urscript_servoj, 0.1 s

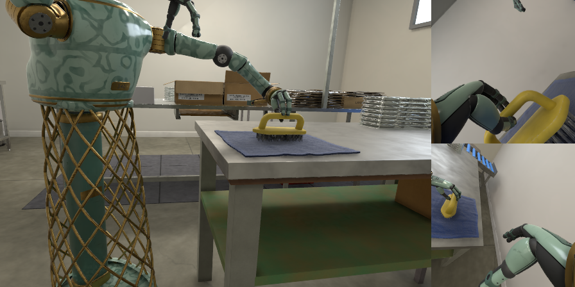R joints 148 8 78 109 107 75 -84, 328 27 1081, 0 0 -100, 100 0 0, 81, tips 13 -10 103, 18 89 104, 3 90 105. L joints 84 33 -16 37 -76 90 50, 504 289 886, 46 -53 -71, -47 53 -70, 17, tips 13 -20 104, 17 -50 105, 3 -50 105. Torso joints 666. Camera 785 -483 969, -54 81 -22, 82 56 4
servoj([2.5808, 0.1436, 1.3531, 1.8953, 1.8682, 1.3111, -1.4683]) # right
rq_move(0) # right
set_thumb([0.013, -0.010, 0.103]) # right
set_index([0.018, 0.089, 0.104]) # right
set_middle([0.003, 0.090, 0.105]) # right
servoj([1.4739, 0.5721, -0.2822, 0.6426, -1.3205, 1.5657, 0.8811]) # left
rq_move(201) # left
set_thumb([0.013, -0.020, 0.104]) # left
set_index([0.017, -0.050, 0.105]) # left
set_middle([0.003, -0.050, 0.105]) # left
set_torso([0.666])

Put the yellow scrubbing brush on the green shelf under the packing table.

servoj([2.5824, 0.1460, 1.3539, 1.8989, 1.8686, 1.3112, -1.4668]) # right
servoj([1.5495, 0.5480, -0.3160, 0.7544, -1.3579, 1.6064, 0.8219]) # left
rq_move(248) # left
set_thumb([0.014, -0.031, 0.101]) # left
set_index([0.017, -0.041, 0.102]) # left
set_middle([0.004, -0.046, 0.103]) # left
